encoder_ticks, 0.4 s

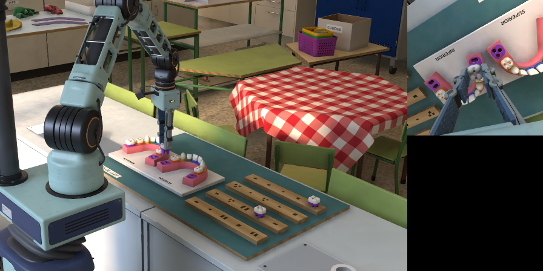R joints -30 39 -3 93 3 48 -142, 505 247 131, 0 0 -100, 23 97 0, 26. Torso joints 332. Base. Camera -650 -1184 882, 63 68 -37, 74 -67 2
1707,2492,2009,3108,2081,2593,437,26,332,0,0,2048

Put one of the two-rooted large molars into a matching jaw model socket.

1711,2526,2016,3115,2079,2551,439,21,332,0,0,2048
